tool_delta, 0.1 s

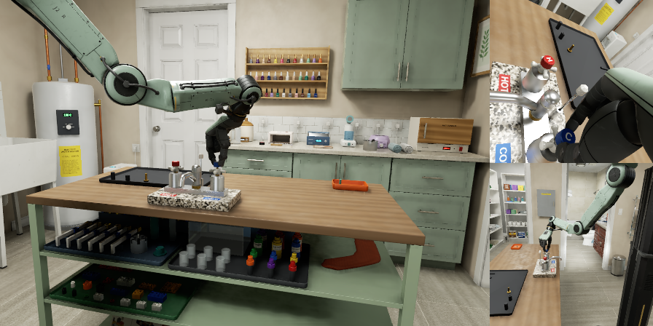R -87 174 1046, 0 100 1, -65 0 76, 8, tips 20 38 148, 21 76 150, 9 54 76, -14 52 67. Base. Camera 1143, 0 17 99, 100 -2 0

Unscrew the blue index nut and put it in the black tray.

R501499499500500491492t501517495i503485495m500500500r500500500 B500500500
